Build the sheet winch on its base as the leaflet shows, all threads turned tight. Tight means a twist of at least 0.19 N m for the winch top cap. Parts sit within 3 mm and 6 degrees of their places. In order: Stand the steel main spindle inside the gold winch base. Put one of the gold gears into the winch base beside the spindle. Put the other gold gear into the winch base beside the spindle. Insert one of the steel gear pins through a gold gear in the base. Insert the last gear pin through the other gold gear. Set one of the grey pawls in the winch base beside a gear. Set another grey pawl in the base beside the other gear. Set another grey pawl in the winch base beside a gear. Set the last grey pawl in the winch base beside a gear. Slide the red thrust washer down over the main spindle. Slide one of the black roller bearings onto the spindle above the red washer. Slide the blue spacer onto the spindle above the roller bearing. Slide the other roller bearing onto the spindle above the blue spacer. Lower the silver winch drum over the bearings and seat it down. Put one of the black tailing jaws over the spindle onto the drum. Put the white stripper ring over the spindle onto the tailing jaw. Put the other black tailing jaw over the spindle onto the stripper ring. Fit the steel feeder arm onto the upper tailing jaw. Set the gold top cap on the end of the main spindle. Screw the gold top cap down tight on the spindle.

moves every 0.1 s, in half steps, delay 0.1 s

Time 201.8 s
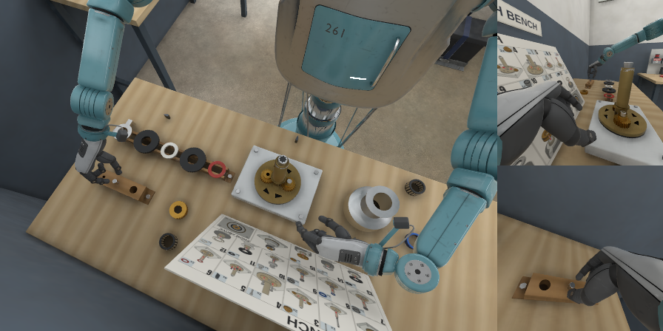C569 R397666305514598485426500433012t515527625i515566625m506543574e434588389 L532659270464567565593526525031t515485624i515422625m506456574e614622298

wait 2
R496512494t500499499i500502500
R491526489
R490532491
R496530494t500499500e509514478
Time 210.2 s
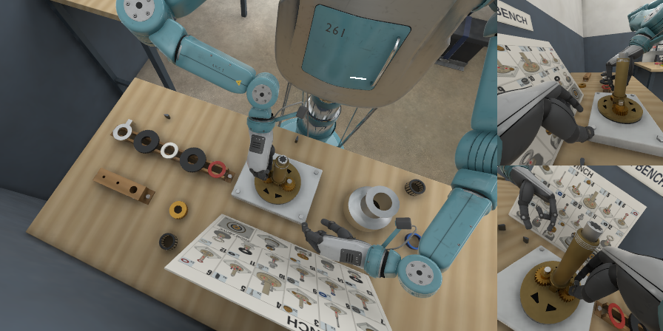C569 R506660305519598492461500408004t515533625i516560625m506545565e444592366 L536662269475575560597520516021t515478625i515427626m506456574e614620296

R453474510510496482500t500494500i500505500m500500502 L528522492473520481500t500498500i500503500m500500501
R451490507513494473500t500495500i499504500m500498504 L528522492473522481500t500497499i500504499m500500501
R450502505515494467500i499503500m500500503 L525522493476518484500t501492498i501509498m500500498
R451506503517494466500m500498505 L521520494479516487500t500500501i500499500m499500500
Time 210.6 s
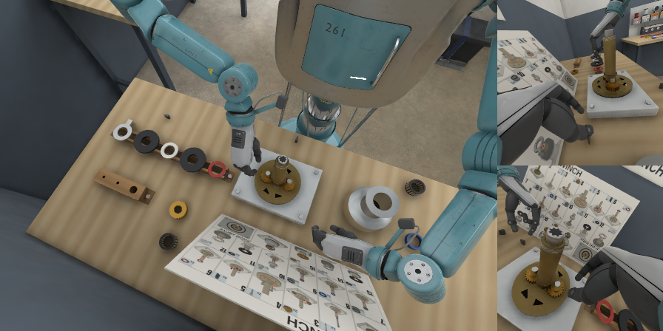C569 R499655307529596497463508407010t515529625i516564625m506544566e437586377 L542666267492587549600509502016t515475624i515432625m506456574e615616294

R453508502517496468500 L514522496485510493500t500502501i500497501m500500501
R458506499516498471500m500499504e492480518 L509524499492506498500i499495501
R470504501511500478500 L504518501
R481502500509500486500m500501502
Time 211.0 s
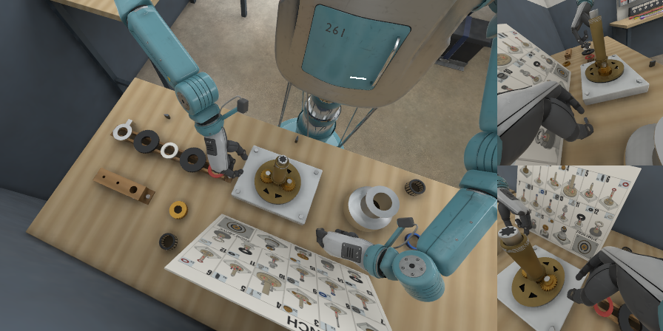C569 R489656308550586510471527408012t515527625i515566625m506542571e434583384 L546671266503593537600500492015t515474625i516432625m506456574e616616294

R491502503
R497502501m500501502
L500500500
hold
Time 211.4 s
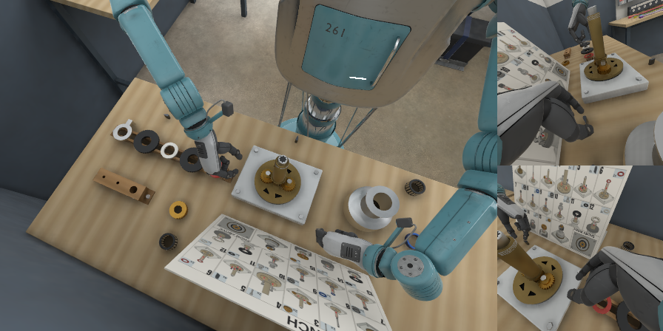C569 R486656308558581514474534410012t515527625i515566625m506543573e434583385 L546673266503593537600500491016t515475625i515432625m506456575e615616294

hold
L497500501496502499500
L495502503492506499500
L493504502485510501500
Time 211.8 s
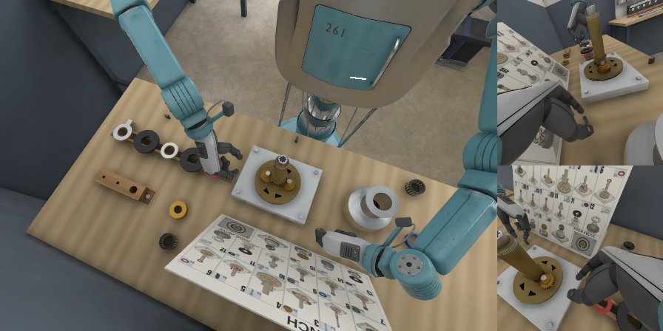C569 R486656308557581514474534410012t515527625i515566625m506543574e434583385 L546673266504593536600500490016t515475625i515432625m506456575e615616294

L491506503480512504500
L488510505480514504500
L490516505480514504500
L492522504487510502500
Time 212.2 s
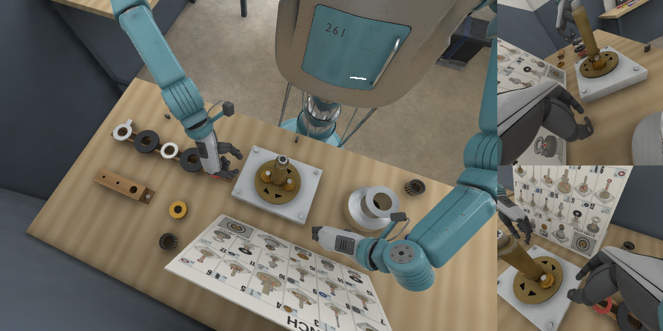C569 R486656308557581514474534410012t515527625i515566625m506543574e434583385 L544674266504597524598500482016t515475625i515432625m506456575e617617295

L497524501493504502500
L498516499
L500506500
hold
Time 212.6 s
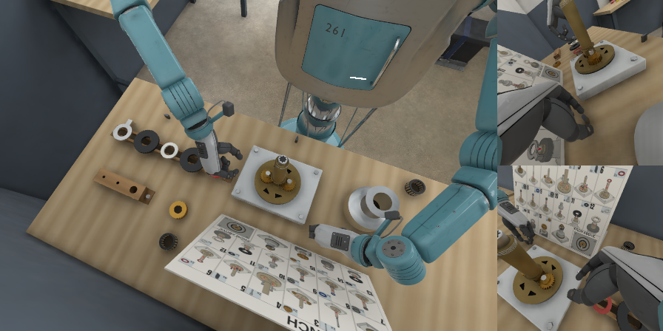C569 R486656308557581514474534410012t515527625i515566625m506543574e434583385 L543679266504599517598500478016t515475625i515432625m506456575e616619296

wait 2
Lt500494500i500504500
hold
Lt500494500i500504500
Lt500495500i500504500
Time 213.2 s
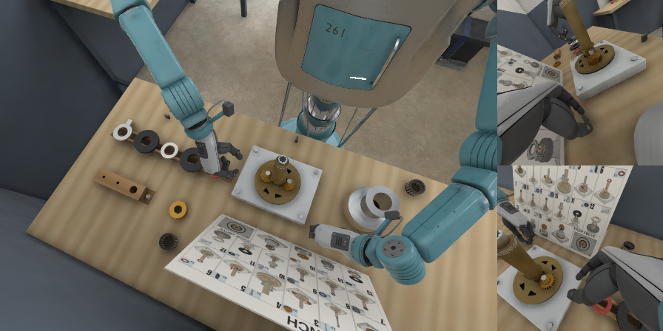C569 R486656308557581514474534410012t515527625i515566625m506543574e434583385 L543679266504599517598500478011t515471625i515434625m506456575e616619296

Lt500495500i500504500
Lt499495500i500504500
Lt500499499i500501499
Lt500498499i500502499m500500498
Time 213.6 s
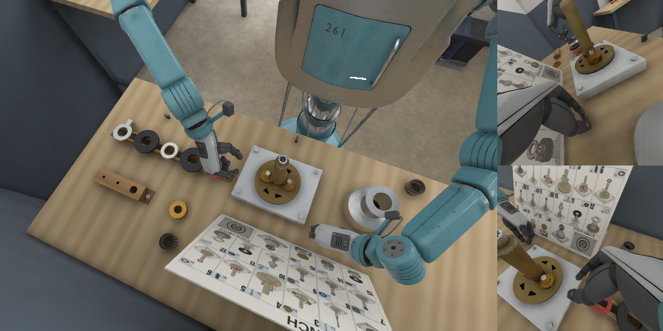C569 R486656308557581514474534410012t515527625i515566625m506543574e434583385 L543679266504599517598500478005t515467625i515437626m506456575e616619296

Lm500500497
Lt500496499i500503500
Lm500500497
hold
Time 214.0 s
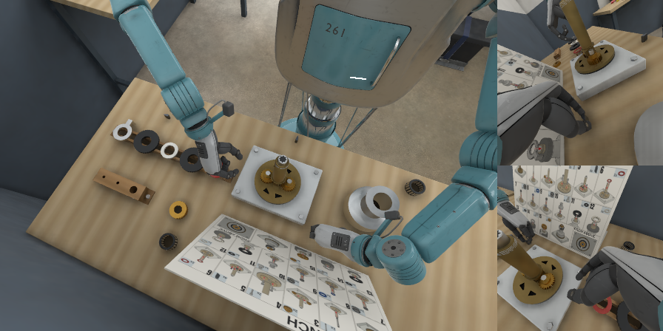C569 R486656308557581514474534410012t515527625i515566625m506543574e434583385 L543679266504599517598500478005t515467624i515437625m506456572e616619296

hold
L497484501
L491468508e509484490
L474452521
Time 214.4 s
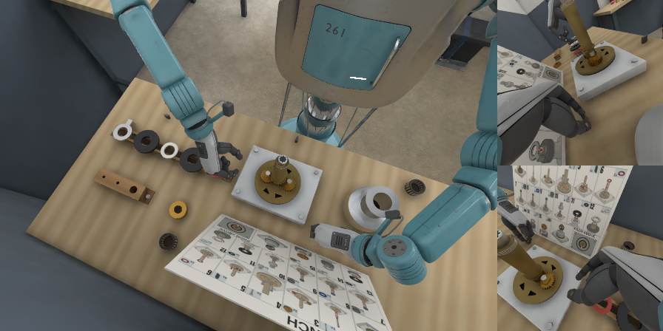C569 R486656308557581514474534410012t515527625i515566625m506543574e434583385 L543678266504598517598500478005t515466624i515437626m507456570e617619296

L454448538501498503500
L437452553502496507500
L425460562504492514500
L423472568504488520500
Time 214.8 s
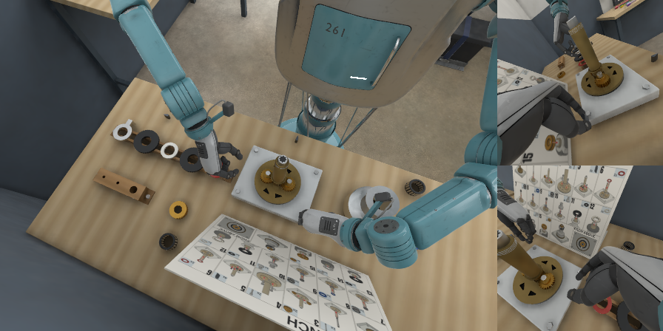C569 R486656308557581514474534410012t515527625i515566625m506543574e434583385 L532667275500598517598503480005t515466624i515437626m507456570e617617294

L426480564505484525500
L438486554505486525500
L453494541502488520500
L470508526502492513500
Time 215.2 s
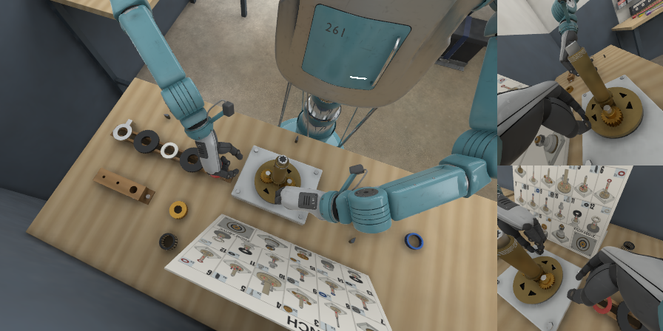C569 R486656308557581514474534410012t515527625i515566625m506543574e434583385 L519663286484597519598518489005t515466624i515437626m507456570e615622298

L485518514
L494520504
L499518502499500502500
hold
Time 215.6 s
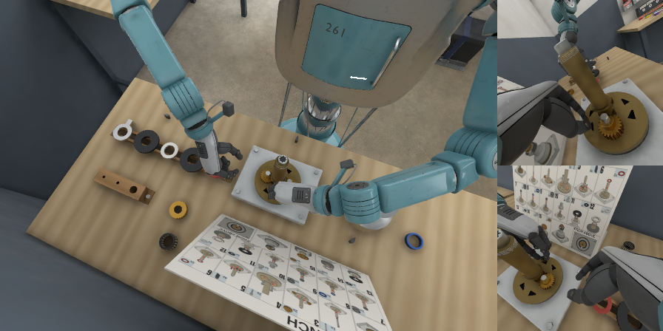C569 R486656308557581514474534410012t515527625i515566625m506543574e434582385 L514665290478596519597524493005t515466624i515437626m507456570e615625301

hold
L500500500
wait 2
L501502498501500498500
L501506498503500497500
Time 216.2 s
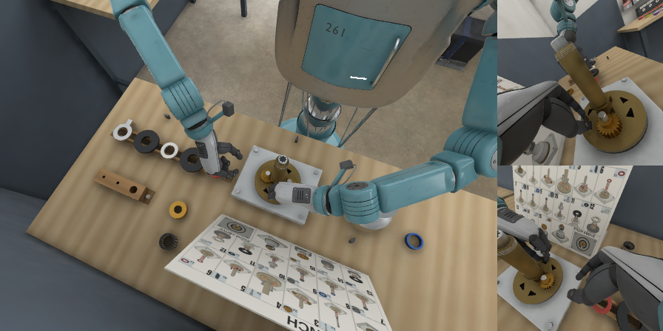C569 R486656308557581514474534410012t515527625i515566625m506543574e434582385 L514667290478596519597524493005t515466624i515437626m507456570e615626301

L499508497
L501508498
L503506499499502496500
L504504499499502489500
